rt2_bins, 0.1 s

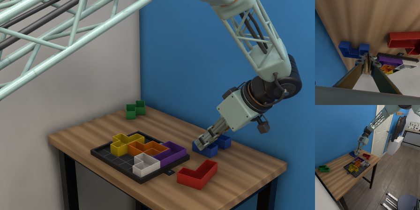R 981 185 45, -3 66 -75, -100 -5 0, 2. Camera 127 -513 607, 64 67 -37, 72 -69 0

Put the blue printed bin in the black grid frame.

0 128 128 128 128 128 128 255
